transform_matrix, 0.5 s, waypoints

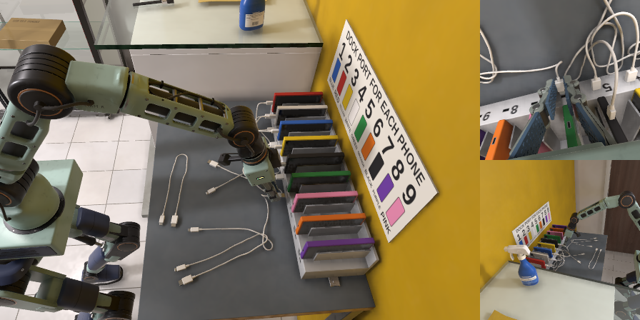R 669 -16 49, 36 0 -93, 2 100 0, 15. Base. Camera 503 -477 802, 9 61 -79, 99 -10 4
matrix: -0.934 0.020 0.358 0.669 0.019 1.000 -0.005 -0.016 -0.358 0.002 -0.934 0.049; gripper: 0.015
base: 0.000 0.000 0.000

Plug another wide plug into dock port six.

matrix: -0.936 0.020 0.352 0.693 0.017 1.000 -0.011 -0.015 -0.352 -0.004 -0.936 0.049; gripper: 0.000
